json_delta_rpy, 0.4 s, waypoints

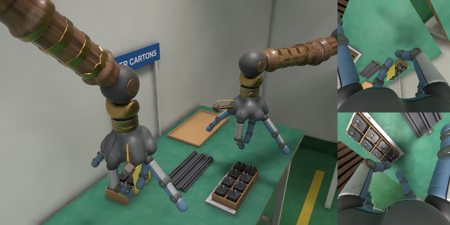R 381 -47 145, 0 1 -100, 31 -95 0, 25, tips 0 -22 178, 138 0 164, 0 22 179, -139 0 164. L 370 400 199, 0 -2 -100, -30 95 -2, 16, tips 0 18 179, 146 0 158, 0 -17 179, -146 0 157. Camera -131 642 682, 73 -52 -45, -60 -80 -4

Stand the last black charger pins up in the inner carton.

{"right": {"position": {"x": -5.1, "y": -77.4, "z": 39.7}, "rotation": {"roll": -0.3, "pitch": 0.1, "yaw": -0.5}, "thumb": {"thumb_x": 0.0, "thumb_y": -0.3, "thumb_z": 0.0}, "index": {"index_x": 8.0, "index_y": 0.0, "index_z": -6.6}, "middle": {"middle_x": 0.0, "middle_y": 0.4, "middle_z": -0.2}, "ring": {"ring_x": -7.7, "ring_y": 0.0, "ring_z": -6.8}}, "left": {"position": {"x": 0.4, "y": -0.3, "z": 0.2}, "rotation": {"roll": 0.4, "pitch": 0.0, "yaw": 0.8}, "thumb": {"thumb_x": 0.0, "thumb_y": 0.5, "thumb_z": -0.3}, "index": {"index_x": -0.6, "index_y": 0.0, "index_z": 0.1}, "middle": {"middle_x": 0.0, "middle_y": -0.5, "middle_z": -0.8}, "ring": {"ring_x": 0.6, "ring_y": 0.0, "ring_z": 0.7}}}
